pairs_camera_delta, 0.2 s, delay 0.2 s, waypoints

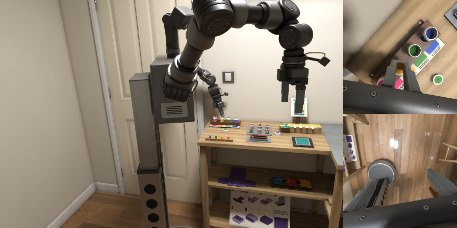R 385 -34 870, 8 94 32, -5 32 -95, 110. L 383 5 2031, 36 86 35, 20 30 -93, 16. Base. Camera 1611, -8 -94 -32

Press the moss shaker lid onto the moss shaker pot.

R: position x=+0 y=+0 z=-1 | L: position x=+0 y=-2 z=-3 rotation rx=-0.1 ry=+0.1 rz=+0.4 | base forward=+0 left=+0 turn_left=-0.1
